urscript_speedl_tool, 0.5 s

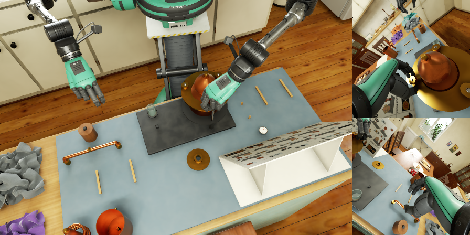R -300 675 497, 6 99 -13, 46 -14 -88, 37, tips 15 21 124, 24 73 125, 6 72 125, -10 40 66, -21 39 59. L 82 738 496, 0 100 -1, 90 0 43, 30, tips 15 -24 124, 24 -69 125, 6 -69 125, -10 -40 66, -21 -39 59. Base. Camera 929, -6 85 52, 100 7 0

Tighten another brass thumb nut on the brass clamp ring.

speedl(in_tool([0.000, 0.000, 0.000, 0.00, 0.00, 0.00]), a=5) # right
rq_move(158) # right
set_thumb([0.000, 0.000, 0.000]) # right
set_index([0.000, 0.000, 0.000]) # right
set_middle([0.000, 0.000, 0.000]) # right
set_ring([0.000, 0.000, 0.000]) # right
set_little([0.000, 0.000, 0.000]) # right
speedl(in_tool([0.000, -0.001, 0.000, 0.00, 0.00, -0.07]), a=5) # left
rq_move(194) # left
set_thumb([0.000, -0.008, 0.000]) # left
set_index([0.000, 0.009, -0.001]) # left
set_middle([0.000, 0.008, 0.000]) # left
set_ring([0.000, 0.000, 0.000]) # left
set_little([0.000, 0.000, 0.000]) # left
set_base([0.000, 0.000, 0.000])
